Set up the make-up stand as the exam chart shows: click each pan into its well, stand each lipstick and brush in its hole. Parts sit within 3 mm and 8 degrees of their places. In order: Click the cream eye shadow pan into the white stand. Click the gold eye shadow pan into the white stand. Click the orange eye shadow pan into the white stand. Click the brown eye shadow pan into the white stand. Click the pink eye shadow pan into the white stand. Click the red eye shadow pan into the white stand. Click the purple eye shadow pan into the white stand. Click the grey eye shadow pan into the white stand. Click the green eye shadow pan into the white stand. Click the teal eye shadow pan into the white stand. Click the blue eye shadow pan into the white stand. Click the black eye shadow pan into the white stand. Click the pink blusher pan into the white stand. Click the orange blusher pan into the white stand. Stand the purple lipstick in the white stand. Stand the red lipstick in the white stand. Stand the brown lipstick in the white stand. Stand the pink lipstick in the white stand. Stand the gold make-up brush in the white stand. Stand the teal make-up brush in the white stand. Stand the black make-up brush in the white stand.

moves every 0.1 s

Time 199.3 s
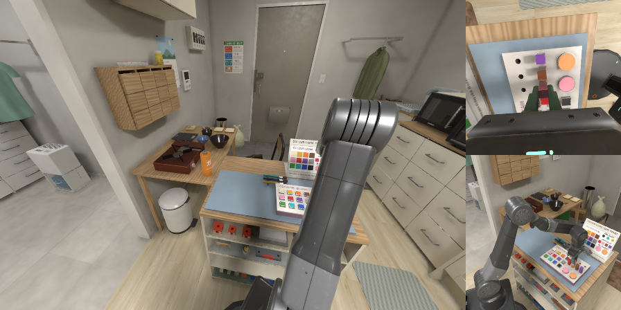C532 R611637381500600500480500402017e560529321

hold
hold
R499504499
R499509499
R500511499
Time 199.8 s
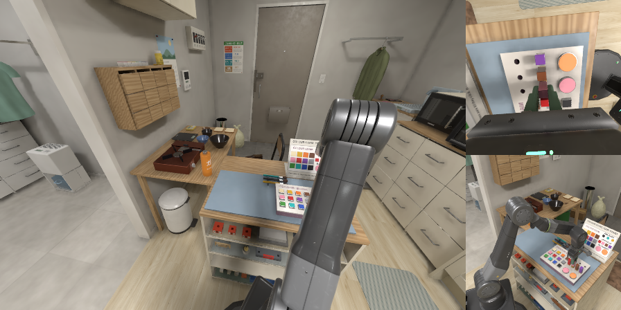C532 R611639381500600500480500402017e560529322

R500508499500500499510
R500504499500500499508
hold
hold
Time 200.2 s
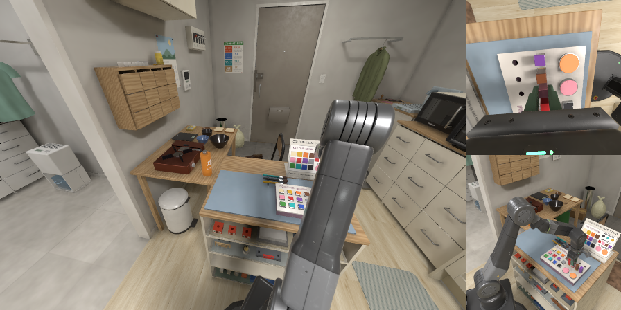C532 R611642381501600500480500402017e561530323

hold
hold
hold
hold
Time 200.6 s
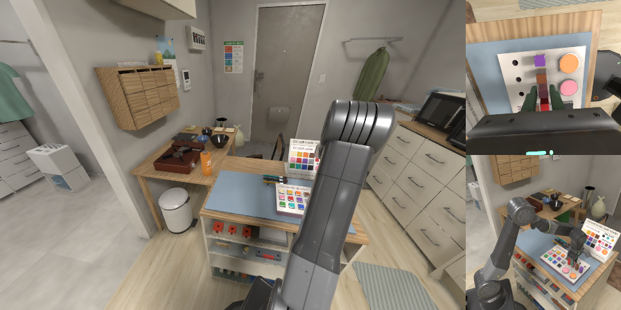C532 R611642381501600500480500402025e561530323

R499494499
R499486500
R497475501500500501500
R493468504
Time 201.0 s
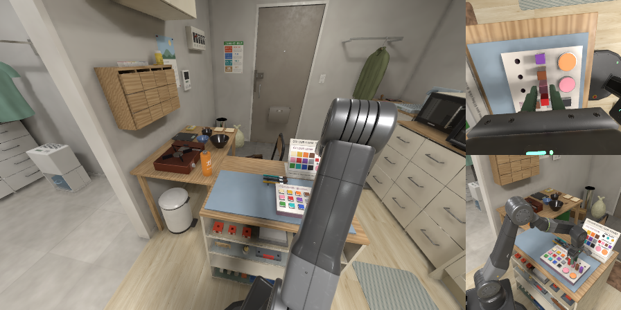C532 R611638381500600500480500402025e559528321

R482471512501500504500
R471481520502500507497
R462494527502500508500
R456504531502500509500
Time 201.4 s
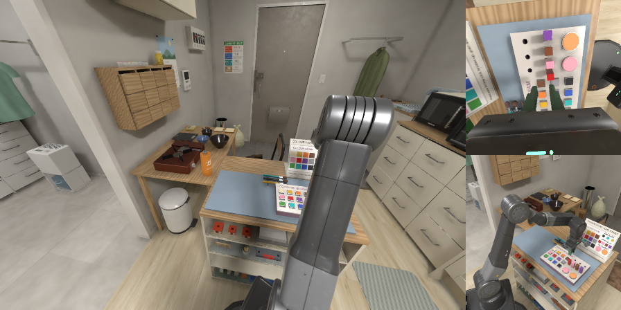C532 R599628389492600502480500402022e555527321

R454511533502500510500
R454515532502500511500
R454518532502500511500
R455519532503500511500
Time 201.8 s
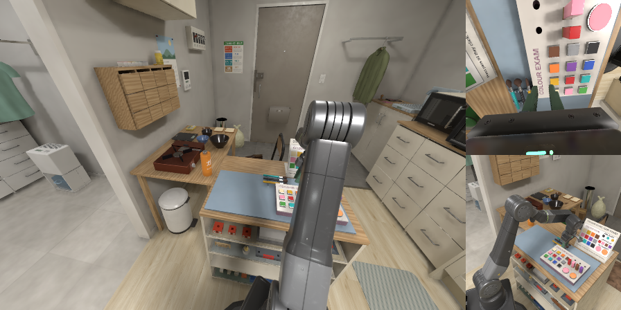C532 R580634404477597504480499402022e553532330

R456520531503500511500
R457519530503500510500
R461518527502500509500
R468517522502500507500
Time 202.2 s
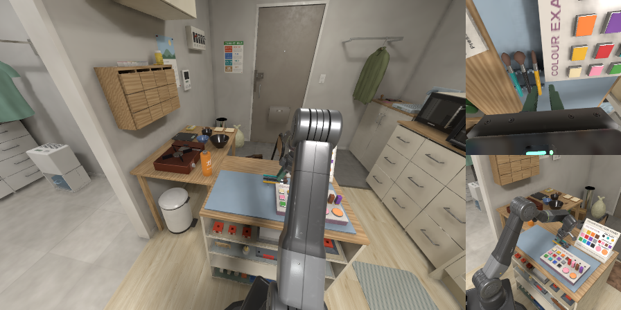C532 R562642417464593507480500402022e550538340

R481514514
R491511506
hold
R500501500500500501500
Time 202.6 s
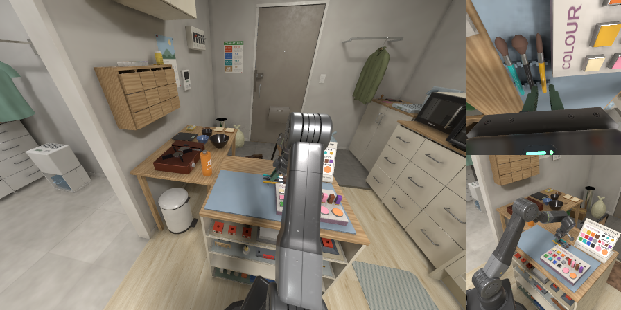C532 R556647421461592508480500402022e549542344

hold
hold
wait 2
R501499498
hold
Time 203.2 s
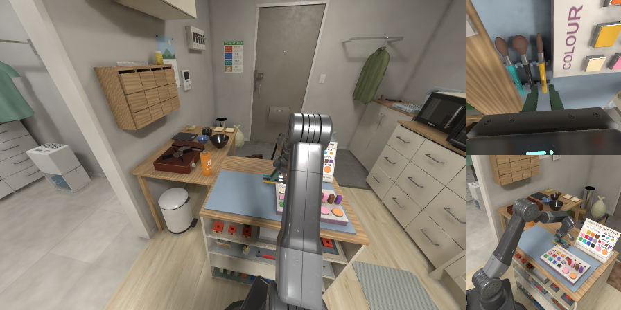C532 R556647421460591508480500402022e549542344

hold
hold
R500506498
R500513498
R500515498
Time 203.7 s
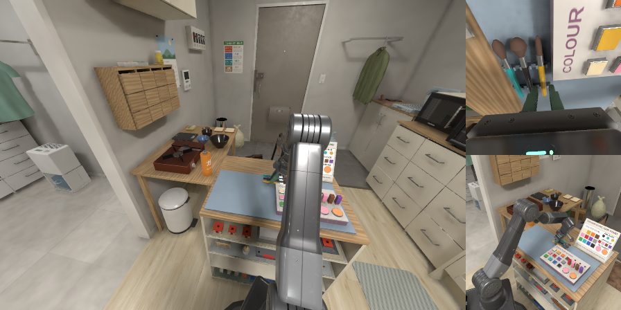C532 R557649421460591508480500402022e549543345

R500512499
R500509499
R500506499
hold
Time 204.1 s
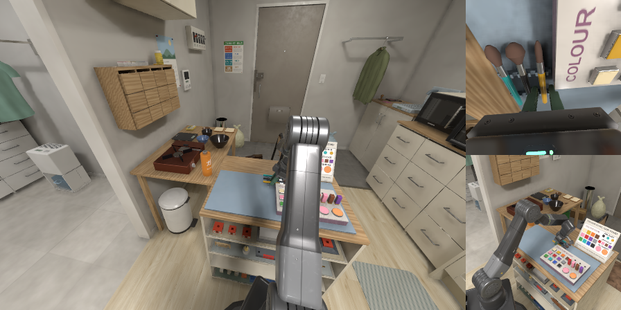C532 R557655421460591508480500402022e550545347

hold
R500499499501500500478
hold
hold
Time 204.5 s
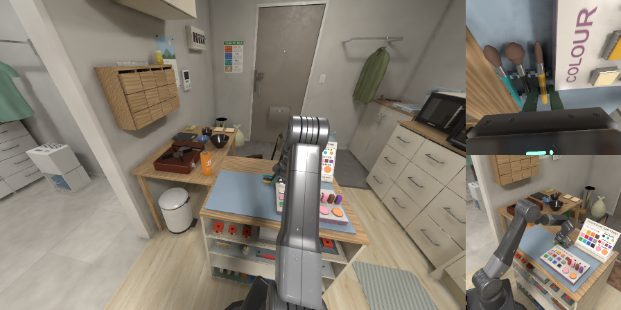C532 R557655421460591508480500402022e550545347

hold
hold
hold
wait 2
R500493499
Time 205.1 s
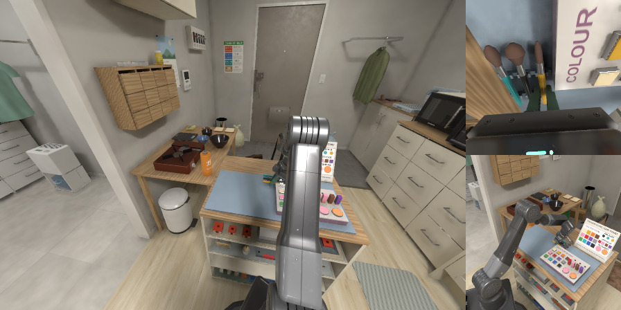C532 R557655421460591508480500402010e550545347

R501485498499501499500
R504473497498502495500
R508463496495503491500
R518459492492505483500
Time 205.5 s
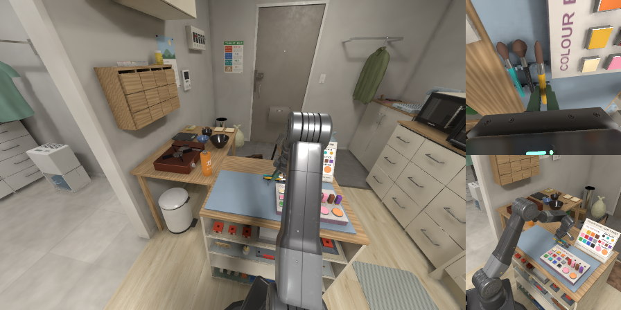C532 R558647420465593507478499402010e547540342

R529462488488506476500
R539471484487507473500
R547480481486508472500
R552488479486508472500
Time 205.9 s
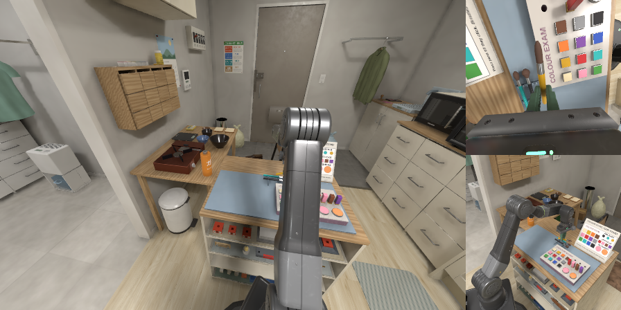C532 R574632414502599489465491407010e544537340

R553495479486508472500
R553500478486508472500
R553502478486507472500
R552503477486507472500
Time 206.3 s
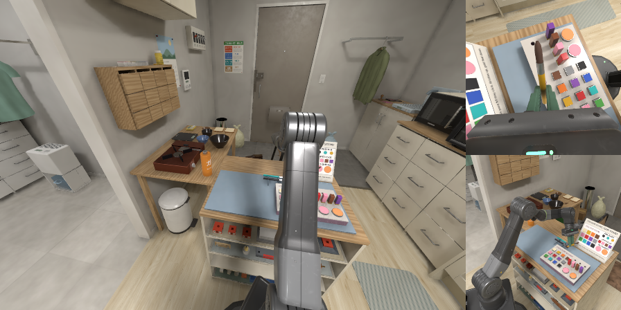C532 R596631405538587467450489414010e546542345

R551504477486508471500
R551503478486508471500
R549503479486507473500
R544504480488506477500
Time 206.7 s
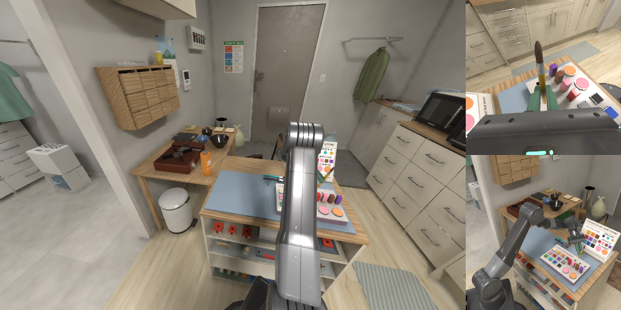C532 R617632396562557447437495422010e552552354

R537505483491505482500
R524507488495503490500
R512508494498500496500
R504505497
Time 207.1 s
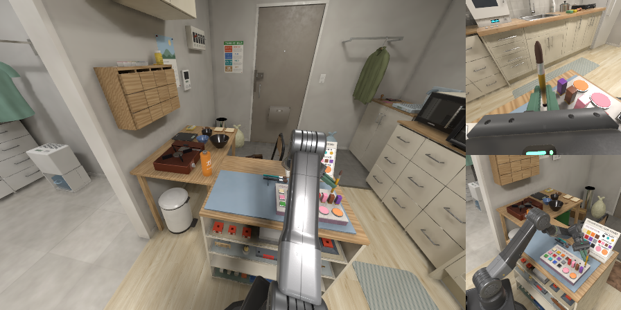C532 R628635391568541439433500425010e558560358

hold
hold
hold
hold
R500502499
